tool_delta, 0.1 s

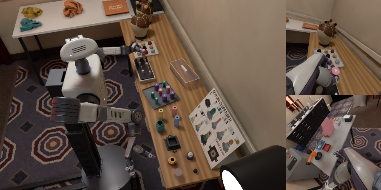R -49 1006 502, 63 51 -58, -77 41 -49, 96, tips 15 -12 123, 21 106 124, 4 106 125, -13 107 122, -28 104 102. L -67 1289 1703, 77 62 14, 18 0 -98, 15, tips 15 -26 124, 15 -67 125, 7 -45 62, -10 -42 56, -22 -42 51. Base. Camera 1439, -4 74 68, 100 5 0

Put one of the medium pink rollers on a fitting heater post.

L488500509500500500485t501487497i502512497m500501501r500500500l500500500 B500500500
